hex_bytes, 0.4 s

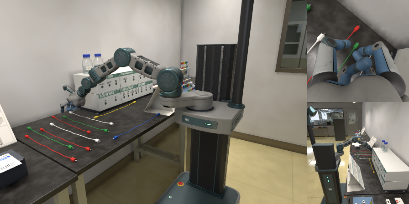R -550 396 1169, -66 72 21, 54 26 80, 14, tips 0 -41 157, 13 0 150, 0 -7 143, 23 0 98. Base. Camera 1250, -1 29 96, 100 2 0

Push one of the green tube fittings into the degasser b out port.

7EA803836800800800E4F800800800800800800800800800800800800800800800
